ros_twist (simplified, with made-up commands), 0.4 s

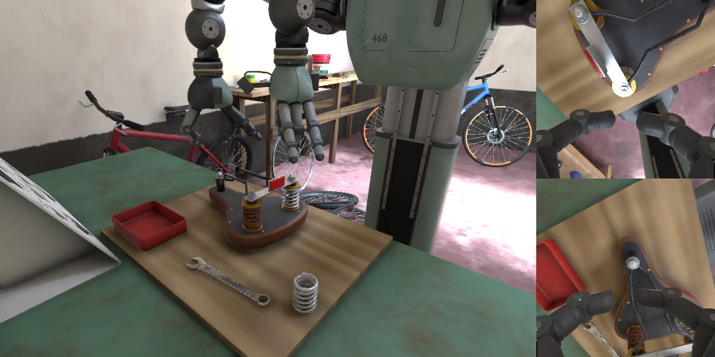R 464 -273 161, 0 -1 -100, -93 36 -1, 18, tips 0 -19 129, 23 103 129, 0 17 131, -23 103 129. L 420 -97 188, -1 0 -100, -60 -80 1, 18, tips 0 19 129, 23 -102 129, 0 -17 131, -23 -102 129. Base. Camera 891 248 368, -70 -59 -40, -65 76 0

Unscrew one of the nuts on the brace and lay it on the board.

right_twist: {linear: {x: -0.016, y: 0.005, z: -0.126}, angular: {x: 0.00, y: -0.01, z: -0.33}}
right_gripper: {position: 0.018}
right_thumb: {thumb_x: 0.000, thumb_y: 0.000, thumb_z: 0.000}
right_index: {index_x: 0.000, index_y: 0.000, index_z: 0.000}
right_middle: {middle_x: 0.000, middle_y: 0.000, middle_z: 0.000}
right_ring: {ring_x: 0.000, ring_y: 0.000, ring_z: 0.000}
left_twist: {linear: {x: -0.010, y: 0.009, z: -0.108}, angular: {x: -0.02, y: -0.02, z: -0.54}}
left_gripper: {position: 0.018}
left_thumb: {thumb_x: 0.000, thumb_y: 0.000, thumb_z: 0.000}
left_index: {index_x: 0.000, index_y: 0.000, index_z: 0.000}
left_middle: {middle_x: 0.000, middle_y: 0.000, middle_z: 0.000}
left_ring: {ring_x: 0.000, ring_y: 0.000, ring_z: 0.000}
cmd_vel: {linear: {x: 0.000, y: 0.000}, angular: {z: 0.000}}
